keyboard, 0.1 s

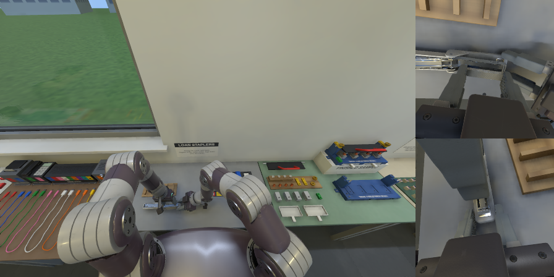R -168 876 310, -73 68 -1, -2 -1 100, 33. L -220 823 308, 12 99 1, 99 -12 -1, 56. Base. Camera 894, 0 70 71, 100 0 0

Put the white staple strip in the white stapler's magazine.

R> x33 L> f2 s1 x3
